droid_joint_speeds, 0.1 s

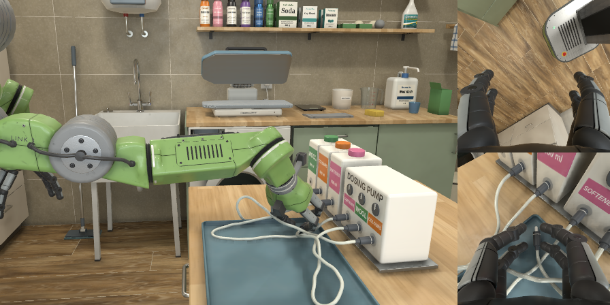R joints 73 -7 75 25 52 -74 60, 356 -721 36, 58 -34 -74, -51 -86 0, 21, tips 19 -19 147, 18 18 147, -18 19 147, -18 -18 147. L joints -40 -10 52 76 107 163 116, 385 -57 35, 0 0 -100, -86 51 0, 126, tips 18 74 147, 18 -74 147, -18 -74 147, -18 74 147. Torso joints 738. Base. Camera -464 -622 400, 96 8 -26, 8 -100 1

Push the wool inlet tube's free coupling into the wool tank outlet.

[0.12, -0.14, -0.12, 0.16, 0.33, 0.26, -0.41, 0.83, 0.000, 0.000, 0.000, 0.000, 0.000, 0.000, 0.000, 0.000, 0.000, 0.000, 0.000, 0.000, 0.00, 0.00, 0.00, 0.00, 0.00, 0.00, 0.00, 0.00, 0.000, 0.000, 0.000, 0.000, 0.000, 0.000, 0.000, 0.000, 0.000, 0.000, 0.000, 0.000, 0.000, 0.000, 0.000, 0.00]
